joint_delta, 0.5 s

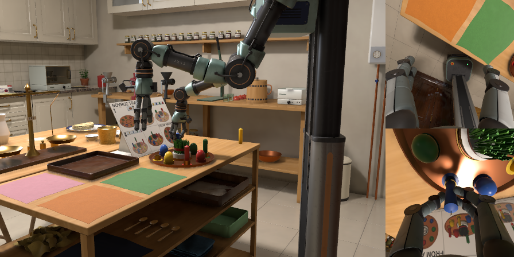R joints 18 22 48 19 -60 -66, 488 -473 837, 12 -10 -99, 63 78 0, 13, tips 0 -15 145, 12 15 146, -12 13 147. L joints 19 -10 89 -10 -108 90, 511 175 1028, 0 0 -100, 0 -100 0, 126, tips 0 75 145, 12 -74 147, -12 -74 147. Torso joints 936. Base. Camera 246 1375 1226, 9 -98 -18, -100 -9 0

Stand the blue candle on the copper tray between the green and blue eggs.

R515494460496524491488t500509496i500492497m500490496 B500500500
